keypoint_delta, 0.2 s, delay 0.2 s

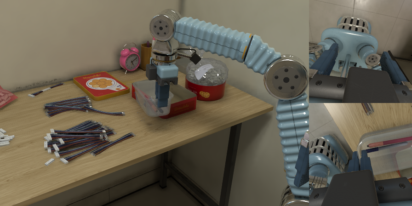R 32 439 867, -2 100 3, -34 -3 94, 6. L 274 342 380, 0 100 0, -57 0 82, 94. Camera 566, 1 46 89, 100 -3 0

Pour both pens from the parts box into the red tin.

R511478502494498483510502473 L500500500500500500500500500
